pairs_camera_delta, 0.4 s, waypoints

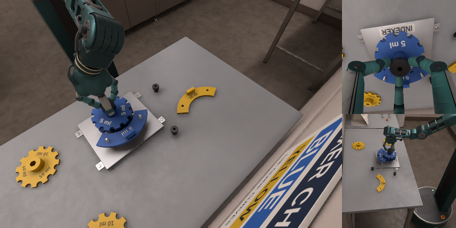R -196 -28 556, 3 53 85, 100 -6 0, 39, tips 0 -27 150, 25 15 152, -23 13 151. Base. Camera 575, -3 -53 -85

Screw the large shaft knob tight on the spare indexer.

rotation rx=+0.2 ry=+0.0 rz=-0.1 grip=+15 thumb thumb_x=+0 thumb_y=-8 thumb_z=+2 index index_x=+5 index_y=+3 index_z=+0 middle middle_x=-7 middle_y=+4 middle_z=+1 | base forward=+0 left=+0 turn_left=+0.0
